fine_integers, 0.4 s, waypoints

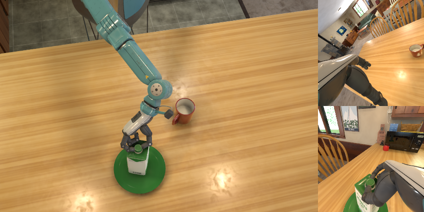R 598 -670 194, 45 -42 -79, -68 -73 0, 12, tips 19 28 106, 20 65 108, 6 44 63. L 466 -76 397, 0 0 -100, -100 0 0, 96, tips 15 12 123, 21 -106 124, 4 -106 125. Camera 818 -988 1246, -21 42 -88, 84 53 5
59763,-67006,19430,25739,-10064,8822,1209,1867,2757,10640,1952,6499,10841,633,4431,6316,46638,-7635,39651,22197,-22198,6,9600,1516,1195,12311,2119,-10566,12424,409,-10620,12529

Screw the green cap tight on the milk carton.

59740,-67124,19661,26109,-9292,8932,1831,1869,2245,10740,1977,6930,10855,633,4433,6306,46660,-7690,39658,22199,-22201,0,9600,1516,1195,12311,2119,-10566,12424,409,-10620,12529
